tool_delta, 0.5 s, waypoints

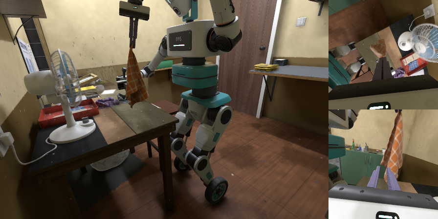R -174 219 872, 55 3 -83, -83 0 -55, 26. L -150 -9 796, -19 98 -5, -95 -20 -24, 2. Base. Camera 1134, -2 38 93, 100 6 0

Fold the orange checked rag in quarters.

R501502538513500500500 L500500500500500500501 B500500500
